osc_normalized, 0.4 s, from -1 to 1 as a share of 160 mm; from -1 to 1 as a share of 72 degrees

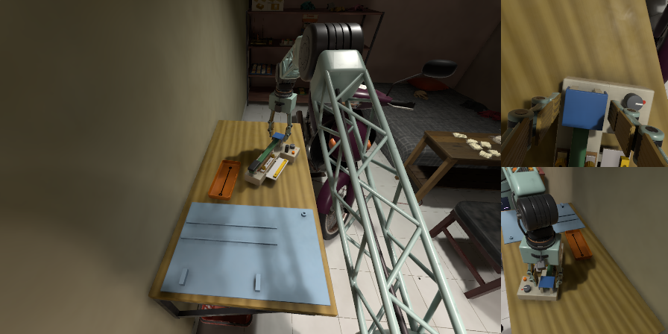R 1043 137 121, 0 0 -100, -42 -91 0, 78. Camera 63 217 760, 73 6 -68, 9 -100 0

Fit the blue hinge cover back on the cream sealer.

[-0.012, -0.001, 0.183, 0.000, 0.000, 0.000, -0.13]
